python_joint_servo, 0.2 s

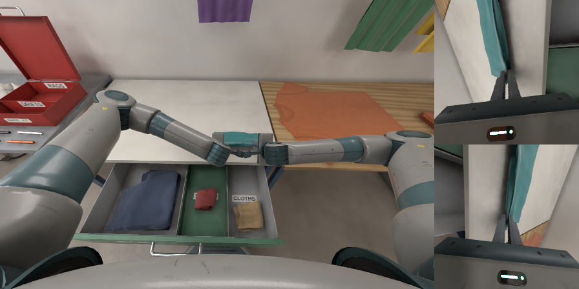R joints 68 46 -100 130 15 -82 5, 591 -194 208, 71 0 -71, 71 0 71, 7. L joints 80 13 -113 118 27 -91 26, 592 -5 208, 70 0 -71, -71 0 -70, 7. Torso joints 694. Base. Head 0 51. Camera 131 -1 793, 62 0 -78, 0 -100 0
right.servo_j([1.184, 0.794, -1.750, 2.270, 0.268, -1.439, 0.093])
right.gripper.move(0.007)
left.servo_j([1.404, 0.224, -1.980, 2.052, 0.479, -1.584, 0.458])
left.gripper.move(0.007)
torso.move(0.694)
base.move(0.000, 0.000, 0.000)
head.move(0.001, 0.898)

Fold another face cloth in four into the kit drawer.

right.servo_j([1.189, 0.796, -1.747, 2.265, 0.278, -1.431, 0.089])
right.gripper.move(0.029)
left.servo_j([1.407, 0.224, -1.980, 2.049, 0.475, -1.584, 0.456])
left.gripper.move(0.014)
